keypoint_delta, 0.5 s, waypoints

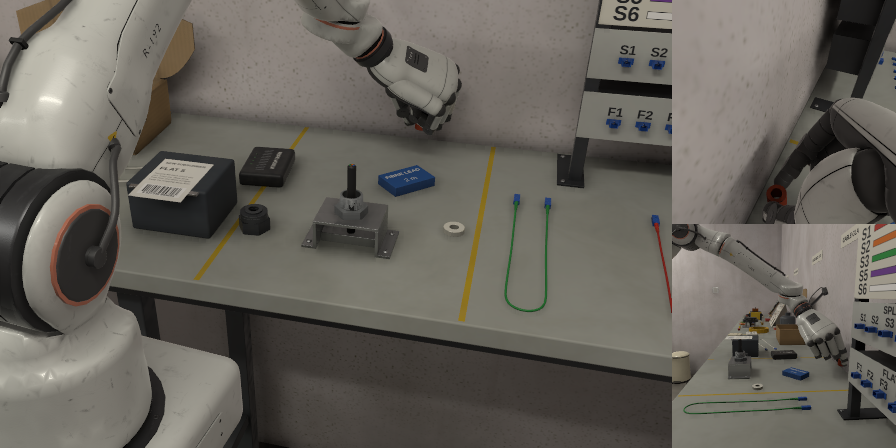R 150 504 1206, 6 87 49, 99 3 -17, 6, tips 22 46 176, 22 85 178, 9 62 94, -14 58 83, -31 58 75. Camera 1418, 0 51 86, 100 0 0

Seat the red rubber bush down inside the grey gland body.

R522432480454516444442519460t501508498i501493498m500502495r500502497l500501498
